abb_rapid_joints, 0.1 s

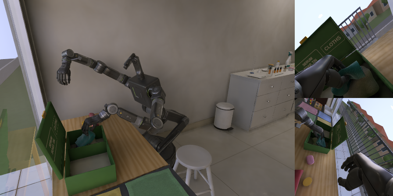R joints 143 13 -108 28 -46 83 151, 695 -133 1073, 0 0 -100, 68 74 0, 28, tips 15 26 124, 21 68 126, 4 68 125, -13 69 122, -28 71 109. L joints 74 42 -34 96 48 -65 17, 705 245 829, 35 -10 -93, -90 26 -36, 4, tips 18 -38 124, 22 -58 126, 5 -56 125, -13 -50 122, -27 -53 109. Torso joints 97. Base. Camera 978 1249 1419, -56 -75 -35, -80 60 -1
T_ROB_R: MoveAbsJ [143.2,12.6,-108.1,28.0,-46.2,83.3,151.5], vmax, fine, tool0;
T_ROB_R: g_MoveTo 27.6;
T_ROB_R: Set_thumb [14.8,25.6,124.1];
T_ROB_R: Set_index [20.9,68.1,125.6];
T_ROB_R: Set_middle [4.2,68.4,125.5];
T_ROB_R: Set_ring [-12.6,68.6,121.6];
T_ROB_R: Set_little [-27.9,70.7,109.0];
T_ROB_L: MoveAbsJ [74.2,42.3,-33.8,95.5,48.0,-64.8,16.5], vmax, fine, tool0;
T_ROB_L: g_MoveTo 4.0;
T_ROB_L: Set_thumb [17.5,-37.9,123.9];
T_ROB_L: Set_index [22.1,-58.1,126.0];
T_ROB_L: Set_middle [4.6,-55.8,124.8];
T_ROB_L: Set_ring [-12.7,-50.2,121.8];
T_ROB_L: Set_little [-27.1,-52.6,109.4];
Set_torso [97.0];
Set_base [0.0,0.0,0.0];

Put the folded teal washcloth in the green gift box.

T_ROB_R: g_MoveTo 27.9;
T_ROB_R: Set_thumb [14.9,25.3,124.2];
T_ROB_R: Set_index [20.9,68.0,125.6];
T_ROB_R: Set_ring [-12.6,69.0,121.6];
T_ROB_R: Set_little [-27.8,70.8,109.0];
T_ROB_L: MoveAbsJ [71.7,43.8,-33.2,97.7,47.8,-63.6,17.3], vmax, fine, tool0;
T_ROB_L: g_MoveTo 0.0;
T_ROB_L: Set_thumb [19.3,-67.1,109.6];
T_ROB_L: Set_index [19.9,-38.9,118.0];
T_ROB_L: Set_middle [4.9,-47.5,120.9];
T_ROB_L: Set_ring [-12.7,-49.9,121.7];
T_ROB_L: Set_little [-27.1,-52.5,109.4];
Set_base [0.1,0.0,0.0];
